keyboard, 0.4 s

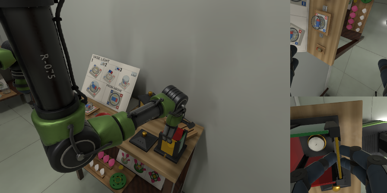R 136 525 509, -9 99 -10, -56 -13 -82, 1, tips 0 -10 145, 12 8 146, -12 8 147. L -446 429 653, 21 86 46, -37 50 -78, 126, tips 0 75 145, 12 -74 147, -12 -74 147. Camera 1457, 3 52 85, 100 -6 0

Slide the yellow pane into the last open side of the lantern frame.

R> a4 r20 w3 q1 z13 thumb 0 -7 1 index 0 7 0 middle 0 8 0
